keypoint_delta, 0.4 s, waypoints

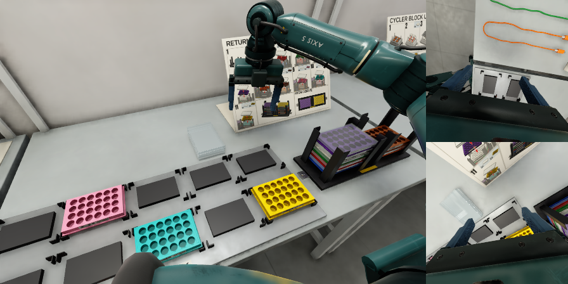R 108 302 473, 0 100 -1, 100 0 -4, 104. L -495 279 30, -1 100 -2, -31 2 95, 104. Base. Head -18 43. Camera 443, 0 68 73, 100 0 0

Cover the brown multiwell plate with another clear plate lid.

R366563508507500455493501549
